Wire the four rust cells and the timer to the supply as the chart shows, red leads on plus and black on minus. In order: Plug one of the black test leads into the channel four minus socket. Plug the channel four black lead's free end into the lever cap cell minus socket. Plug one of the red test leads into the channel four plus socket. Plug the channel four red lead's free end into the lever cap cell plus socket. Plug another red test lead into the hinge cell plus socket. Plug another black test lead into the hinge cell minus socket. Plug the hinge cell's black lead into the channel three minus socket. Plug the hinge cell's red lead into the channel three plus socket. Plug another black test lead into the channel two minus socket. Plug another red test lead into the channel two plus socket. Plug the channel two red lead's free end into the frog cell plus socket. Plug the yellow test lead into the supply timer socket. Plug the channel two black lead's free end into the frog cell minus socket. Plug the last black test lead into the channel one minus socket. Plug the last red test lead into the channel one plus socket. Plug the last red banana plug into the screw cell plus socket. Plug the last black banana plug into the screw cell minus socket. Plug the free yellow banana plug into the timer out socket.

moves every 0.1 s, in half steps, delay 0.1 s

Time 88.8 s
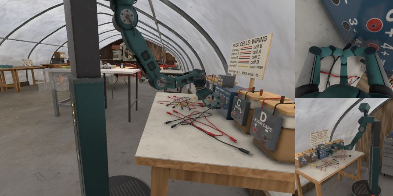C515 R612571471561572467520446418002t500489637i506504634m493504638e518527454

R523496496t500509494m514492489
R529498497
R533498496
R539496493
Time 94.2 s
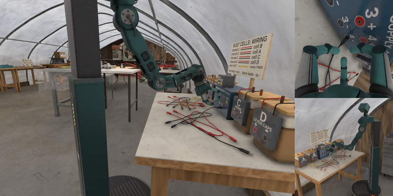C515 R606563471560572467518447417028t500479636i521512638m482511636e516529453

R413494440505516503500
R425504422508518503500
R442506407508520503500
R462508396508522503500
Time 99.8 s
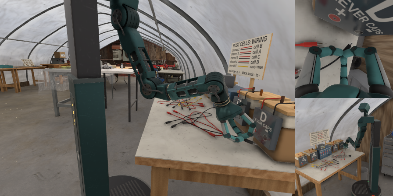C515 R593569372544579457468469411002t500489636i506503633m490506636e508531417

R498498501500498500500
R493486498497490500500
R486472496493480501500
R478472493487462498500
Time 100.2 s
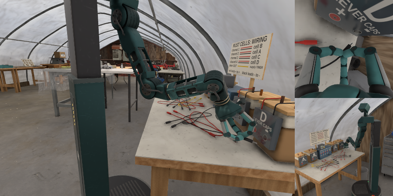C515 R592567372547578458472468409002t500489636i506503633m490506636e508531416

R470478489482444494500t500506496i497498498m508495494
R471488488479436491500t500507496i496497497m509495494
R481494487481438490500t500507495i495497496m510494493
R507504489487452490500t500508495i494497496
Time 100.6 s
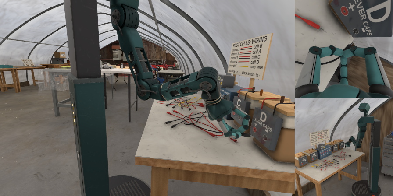C515 R587563370566570471509456411002t500490636i505503633m490506636e504532414

R533508493491468492500m511494492
R536508496495484497500t500506497i497498499m508496495
R523502499t500506496i496498498m508495494
R510498499
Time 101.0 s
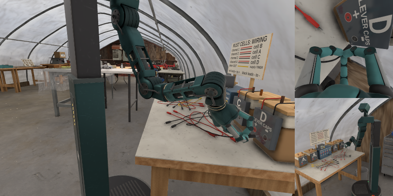C515 R593564368574565482525450417002t500490637i505503633m491505637e507529409

R503498500500500500500
R500500500
hold
hold
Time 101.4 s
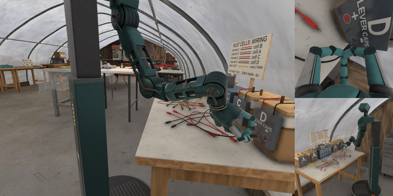C515 R593564369574565482525450417002t500490637i505503633m491505637e508528408

R504502499501502504500
R507502499502504509500
R507500499501504510500
R507500499502504509500
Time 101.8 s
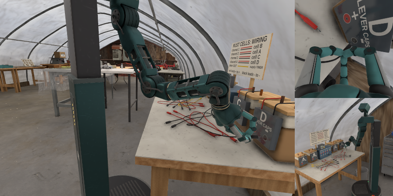C515 R594564368570569481525451416002t500490637i505503633m491505637e509527408

R508502501501502504500
R512500498
R512498498
R512498498
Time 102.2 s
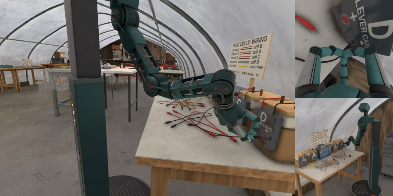C515 R597564368568571481525452416002t500490637i505503633m491505637e512526407

R513498500
R513498500
R517498499500500500500t500507496
R520498499t500508495i495497497m510494493
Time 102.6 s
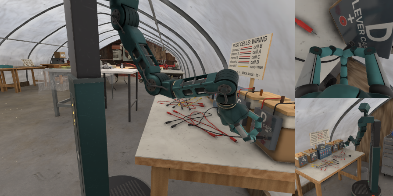C515 R598564368568571481525453416002t500490637i505503633m491505637e514524406

R520500499t500508494i494496496m511494492
R524498498t500509494m511493491
R531496497
R537496494
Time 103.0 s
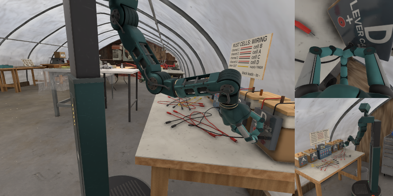C515 R600565368567572481526453415002t500489636i505503633m490506637e515523405

R537496494
R526500496
R519500497
R512500498
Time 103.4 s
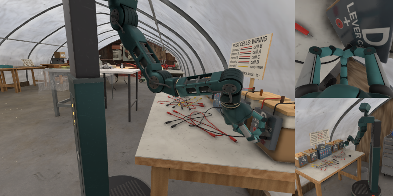C515 R601564368567572481526453415002t500489636i505503632m490506636e517522405

R503500500
R496500501
R496500501
Rt500508495i495497497m510494493
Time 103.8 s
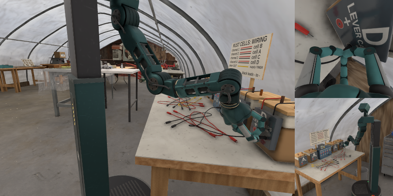C515 R601564368568571481525453416002t500490637i505503633m490506637e515523406

R497500500t500507496i496498498m509495494
Rt500507495m509495493
R497502500i495497497m510494493
Rt500503496i499499498m505497494
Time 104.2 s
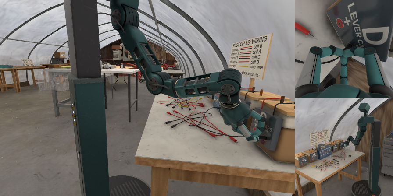C515 R600564368568571481525453416002t500490637i505503634m491505638e515523406

Rt500495498i507504501m497501497
R498500501t500490500i512507503m492505499
Rt500489500i512507503m491505500
Rt500493501
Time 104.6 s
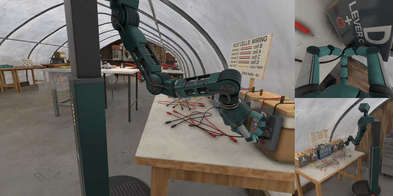C515 R600564368568571481525453416014t500483636i512507635m487508635e515523406

hold
hold
R498496501
R490484503
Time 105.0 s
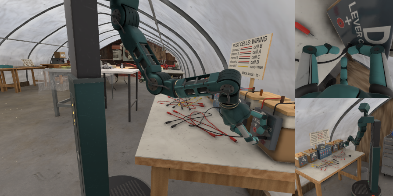C515 R600564368568571481525453416025t500479637i518510636m482510636e515523406

R479470510500502500500
R468460530503512503500
R462460554506526508500
R467478573512540511500
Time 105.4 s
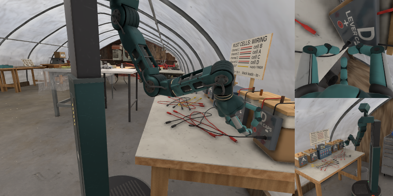C515 R595557372565572477521454413025t500479637i518510636m482511636e512526408

R477500580515550511500
R489522580516554510500
R497536574518552509500
R499544567518546506500
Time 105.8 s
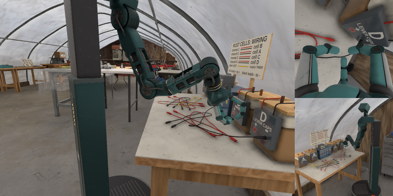C515 R590559389548580464490465407026t500479637i518510636m482511636e507532420

R501548557515538503500
R501546538508526501500
R500540521506514500500
R501524507
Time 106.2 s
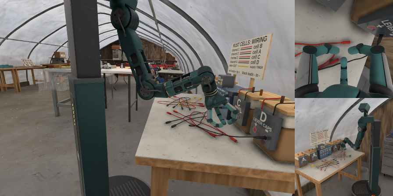C515 R590569400536585461467473410026t500479637i518510636m482511636e504535428

R501512502
hold
hold
hold
R513512484500504500500
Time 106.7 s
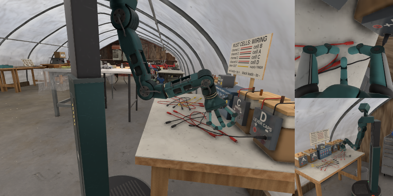C515 R590571400536585462466474410026t500479637i518510636m482511636e503535428

R527522469500506500500
R532524467500506500500
R528524471499506498500
R516522481499504498500
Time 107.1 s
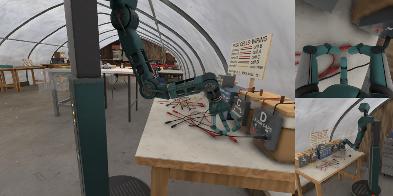C515 R594575395535585460463474411026t500479637i518510636m482511636e507533426

R505520496
R501518502
R498514501500500500500
R498510501
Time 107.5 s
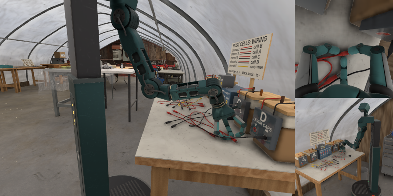C515 R597580393534585459461473412025t500479636i518510636m482510636e509532425

hold
Rt500503500i498499500m502499501
Rt500505500i496498500m504498501
Rt500505500
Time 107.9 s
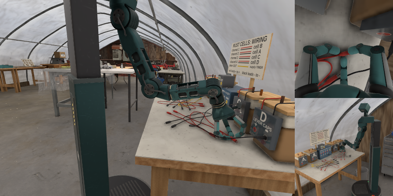C515 R597580393534585459461473412024t500480636i517510636m482510636e509532425

R500510500t500504500i496498500m504498500
Rt500504500i496498500m504498500
Ri496498500m504498500
Rt500504500i496498500m504498500
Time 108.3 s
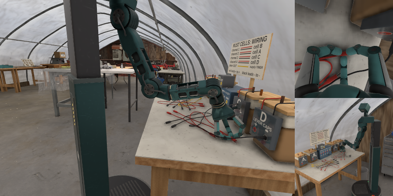C515 R596580393534585459461473412013t500486636i513507636m486508636e509532425

Rt500499500i496497500m499500500
Rt500501499i497498498m503498498
Rt500503498i495497497m505497497
R500508500i495497496
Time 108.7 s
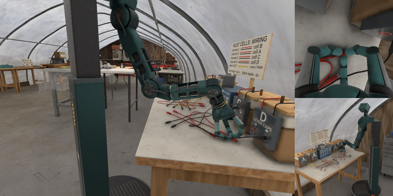C515 R597580393534585459461473412011t500487636i511506637m486508636e509532425

R500498500
R501486502t500503498m506496496
R501470502495500494500t500504498i497498499m507496496
R498458501489500491500t500505497i497498499m507496495
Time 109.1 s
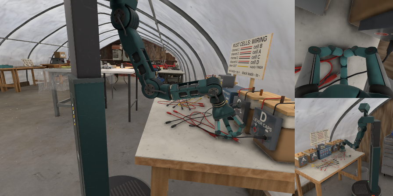C515 R597578393534584459461473412007t500488636i507504633m488507637e509532425

R497458503489500491500i497498498m508496495
R498464501491500492500i498499499m504498498
R500480500t500504498i497498499m505497497
Ri496498498
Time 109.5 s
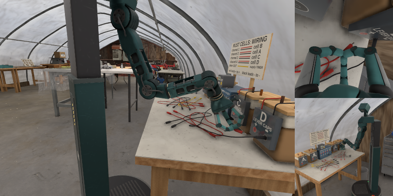C515 R596569393540579453459469414002t500490635i506503633m491505635e506534427

Rt500505497m506497496
hold
R498498501
R494484508500498500500
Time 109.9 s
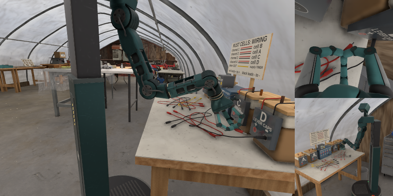C515 R597569393540579453459469414001t500490636i506503634m491505635e506534427

R483470520500496500500
R461472544498490501500
R441482569497482503500t500505497i495497498m507496496
R438486587494478502500t500506496i494497497m508496495
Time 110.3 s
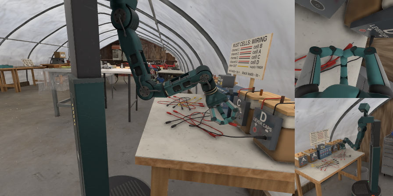C515 R590564400542579455465468412001t500490636i506503634m491505635e503535429

R445488596494474502500t500507496i493496496m509495494
R473488604494470502500t500508495i493496495m510494493
R501488609494468502500i492496494
R514488612494468502500i494496495m508496494
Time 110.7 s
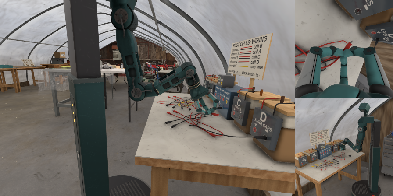C515 R582561422550577461484463408000t500491636i505503635m492505635e492539436

R517486612496468501500t500504497i497498498m504498497
R517484612496468501500t500504498i498499499m503498498
R518484611496468501500
R527486609496468501500
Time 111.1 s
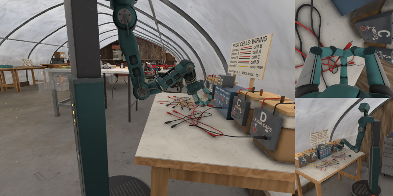C515 R586558447558576470506459409000t500491637i505503635m492505636e495538440

R538488604496472501500i497498498
R551490593497476500500
R557496580497480500500
R559506544499486498500
